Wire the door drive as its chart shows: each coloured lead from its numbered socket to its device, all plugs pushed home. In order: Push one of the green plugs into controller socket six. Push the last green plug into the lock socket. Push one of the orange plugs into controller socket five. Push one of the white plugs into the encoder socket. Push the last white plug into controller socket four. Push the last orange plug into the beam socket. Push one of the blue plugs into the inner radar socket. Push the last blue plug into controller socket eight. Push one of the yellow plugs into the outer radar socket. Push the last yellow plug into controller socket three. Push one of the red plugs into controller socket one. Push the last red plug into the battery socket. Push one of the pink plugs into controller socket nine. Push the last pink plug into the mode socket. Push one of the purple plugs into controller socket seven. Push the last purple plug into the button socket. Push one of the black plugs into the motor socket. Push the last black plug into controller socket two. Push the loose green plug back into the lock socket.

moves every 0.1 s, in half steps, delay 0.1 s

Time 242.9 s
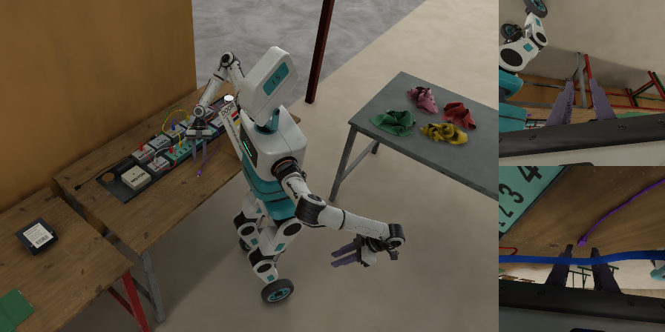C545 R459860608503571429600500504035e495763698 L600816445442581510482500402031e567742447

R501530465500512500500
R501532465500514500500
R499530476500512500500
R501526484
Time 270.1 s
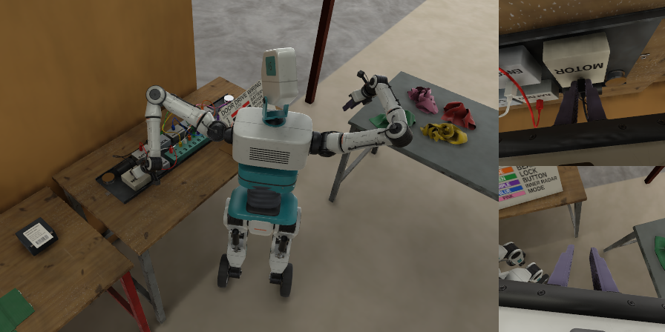C545 R643789645477587544589501546031e663739540 L379856587445570546436500423014e416757611

L502516500
L502524500
L502526500
L502518500
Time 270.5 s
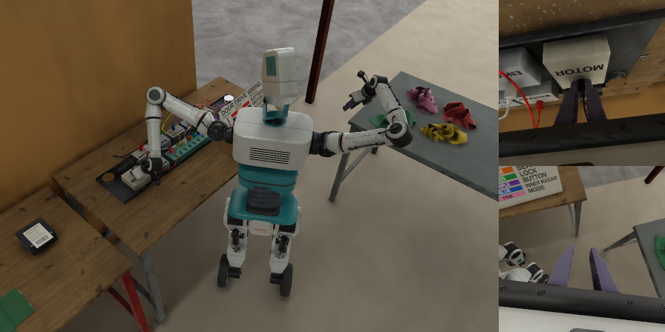C545 R643789644477586544589501546031e663739540 L379857587444569546436500423014e415758610

L502512500
L502504500
L502502500
hold
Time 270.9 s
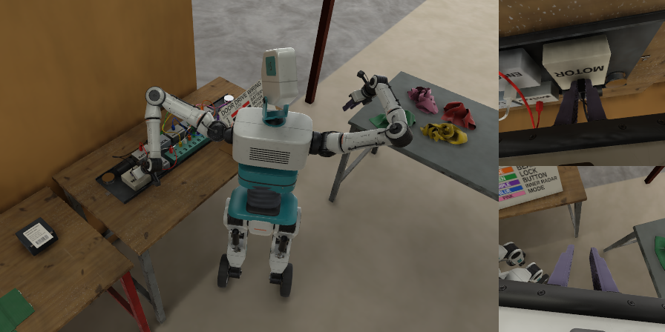C545 R642788645477587544589500546031e663739540 L379857587445570545436500423014e416758611

hold
L502502500500500498510
L502502500500500498508
hold
